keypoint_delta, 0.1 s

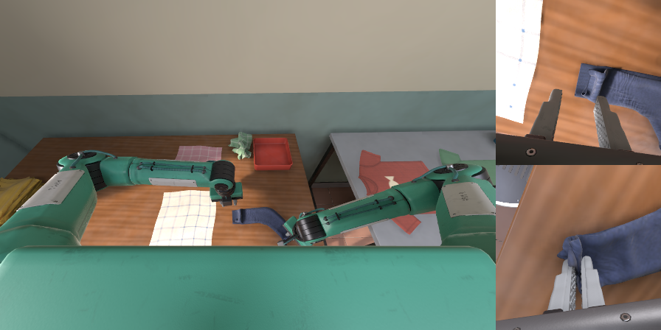R 176 744 166, -10 99 12, -63 -15 76, 7. L -75 635 266, 0 100 0, 99 0 12, 36. Base. Head 0 54. Camera 1539, 0 81 58, 100 0 0

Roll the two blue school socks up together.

R499497501503500496497499503 L500500500 B500500500
